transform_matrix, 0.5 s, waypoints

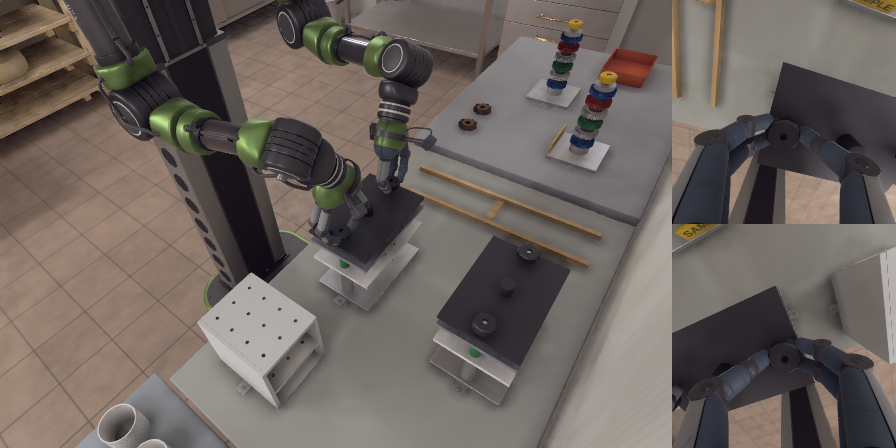R 497 -116 209, -1 -1 -100, -29 -96 1, 25, tips 0 -23 144, 12 20 146, -12 20 145. L 495 53 207, 1 1 -100, 20 -98 -1, 25, tips 0 23 144, 12 -19 146, -12 -21 146. Base. Camera 870 -501 800, -48 48 -73, 77 63 -9
right matrix: 0.958 -0.286 -0.012 0.497 -0.286 -0.958 -0.010 -0.116 -0.008 0.013 -1.000 0.209; gripper: 0.025; thumb: 0.000 -0.023 0.144; index: 0.012 0.020 0.146; middle: -0.012 0.020 0.145
left matrix: 0.979 0.203 0.008 0.495 0.203 -0.979 0.014 0.053 0.011 -0.012 -1.000 0.207; gripper: 0.025; thumb: 0.000 0.023 0.144; index: 0.012 -0.019 0.146; middle: -0.012 -0.021 0.146
base: 0.000 0.000 0.000

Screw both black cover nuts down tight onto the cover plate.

right matrix: 0.441 -0.897 0.001 0.498 -0.897 -0.441 0.009 -0.116 -0.007 -0.005 -1.000 0.210; gripper: 0.013; thumb: 0.000 -0.024 0.144; index: 0.012 0.021 0.146; middle: -0.012 0.021 0.146
left matrix: 0.812 -0.584 0.009 0.494 -0.584 -0.812 -0.004 0.053 0.010 -0.001 -1.000 0.209; gripper: 0.013; thumb: 0.000 0.024 0.144; index: 0.012 -0.021 0.146; middle: -0.012 -0.022 0.146
